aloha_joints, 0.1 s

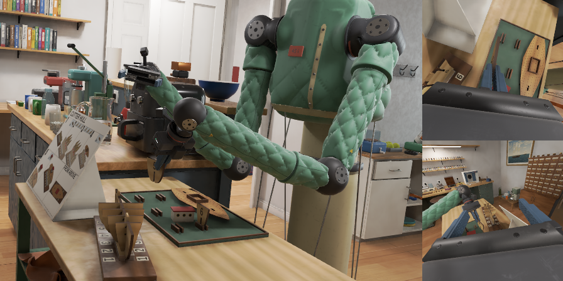R joints 12 -4 29 129 64 -84 129, 680 -310 395, 78 63 -7, 63 -76 15, 110. L joints 33 3 -25 87 55 -101 116, 787 -74 168, -15 -60 -79, -97 23 1, 5. Torso joints 901. Base. Camera 1767 903 466, -77 -62 -15, -64 76 9
[0.568, 0.061, -0.443, 1.514, 0.962, -1.763, 2.030, 0.05, 0.202, -0.077, 0.506, 2.254, 1.118, -1.461, 2.245, 1.00, 0.901, 0.000, 0.000, 0.000]

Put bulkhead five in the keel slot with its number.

[0.563, 0.048, -0.408, 1.543, 0.904, -1.718, 2.147, 0.00, 0.202, -0.077, 0.506, 2.254, 1.118, -1.461, 2.245, 1.00, 0.901, 0.000, 0.000, 0.000]
